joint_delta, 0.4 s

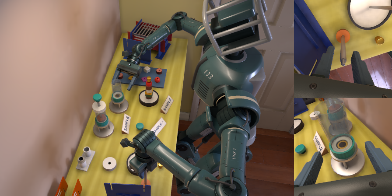R joints 57 64 -73 111 -64 25 -49, 483 -131 107, 40 82 -41, 90 -44 -1, 78. L joints 122 77 -124 123 -85 85 0, 357 336 117, -1 0 -100, -69 -72 0, 32. Torso joints 401. Base. Camera 343 827 1075, 1 -67 -74, -100 -1 0

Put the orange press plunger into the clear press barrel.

L498501499501497497501468 B500500500
